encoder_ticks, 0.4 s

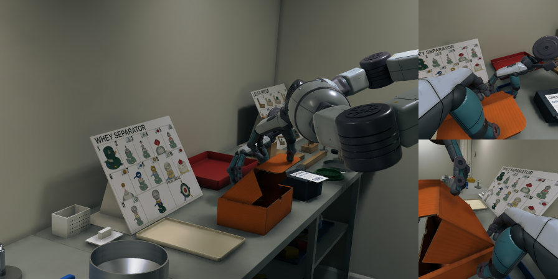R joints 88 35 -104 81 120 -25 -18, 731 -5 79, -22 35 -91, 71 69 10, 70, tips 21 13 154, 30 103 155, 6 103 155. L joints 72 53 -73 119 48 -59 73, 631 84 210, -7 -37 -93, -100 8 4, 70, tips 21 -13 153, 30 -103 154, 6 -103 154. Torso joints 544. Base. Camera 165 1702 645, 38 -89 -23, -91 -40 5
3049,2446,864,2965,3416,1761,1845,70,21,13,154,30,103,155,6,103,155,2871,2651,1223,3406,2595,1380,2876,70,21,-13,153,30,-103,154,6,-103,154,544,0,0,2048

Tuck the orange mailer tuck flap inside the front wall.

3048,2447,865,2966,3416,1760,1844,70,21,13,154,30,103,155,6,104,155,2814,2666,1228,3446,2441,1398,2956,70,22,-12,153,30,-103,154,6,-103,154,543,0,0,2048
